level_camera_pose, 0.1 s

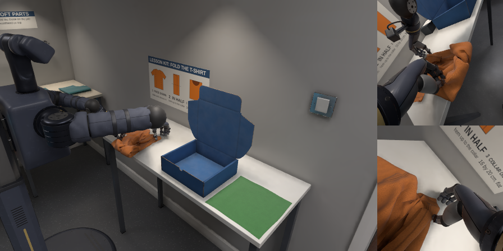R -161 705 1290, 1 100 2, 47 -2 88, 42, tips 15 18 125, 21 75 125, 4 75 125, -13 76 122, -28 78 110. L -378 686 1230, 10 100 0, -100 10 -2, 0, tips 18 -46 121, 23 -59 125, 4 -56 124, -12 -54 121, -28 -56 109. Base. Camera 1549, 1 44 90, 100 -1 0
R460676572501600502547498588042t500500500i500500500m500500500r500500500l500500500 L405672558510600500400510498000t500500500i500500500m500500500r500500500l500500500 B500500500

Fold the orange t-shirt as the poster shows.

R460677573501600501548498588042 Lt502476486i496518493m500506497r500499500
